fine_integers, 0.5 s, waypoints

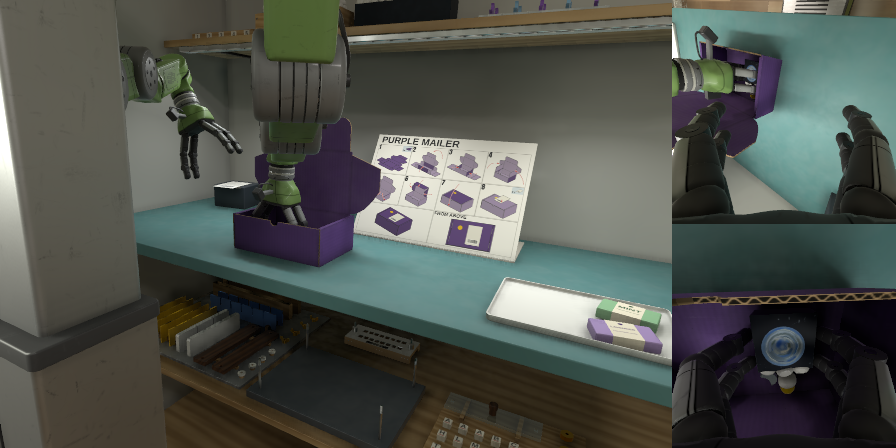R 496 135 21, 0 7 -100, 1 100 7, 68, tips 19 -42 146, 18 42 146, -18 42 146, -18 -42 146. L 504 347 190, -1 -50 -87, -17 86 -49, 126, tips 18 74 147, 18 -73 146, -18 -74 146, -18 74 146. Base. Camera -310 -454 320, 85 46 -25, 48 -88 3
49627,13545,2120,-226,-31397,-1073,6843,1856,-4207,14647,1842,4236,14646,-1842,4204,14630,-1842,-4212,14628,50397,34666,18972,2467,-29793,7953,12610,1810,7396,14657,1842,-7345,14647,-1842,-7394,14648,-1842,7407,14644,0,0,0

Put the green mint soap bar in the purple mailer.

49566,13168,5491,-213,-31400,-910,6925,1856,-4197,14646,1842,4226,14645,-1842,4181,14629,-1842,-4274,14628,50389,34665,18975,2467,-29792,7949,12610,1812,7390,14660,1842,-7337,14673,-1842,-7331,14661,-1842,7355,14649,0,0,-1
